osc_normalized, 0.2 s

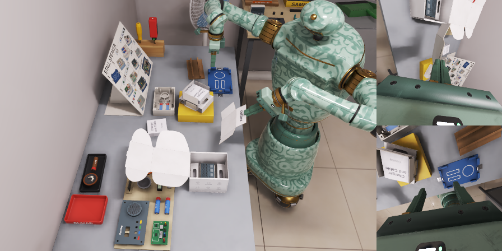R 400 -320 214, 1 0 -100, -71 -70 -1, 68. L 556 53 256, 52 -53 -67, 48 -47 74, 0. Base. Camera 1259 570 1126, -41 -52 -75, -79 62 1

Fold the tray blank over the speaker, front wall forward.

[0.000, 0.000, 0.000, 0.000, 0.000, 0.000, -0.24, 0.038, 0.097, 0.006, -0.002, 0.000, 0.099, 1.00, 0.000, 0.000, 0.000]
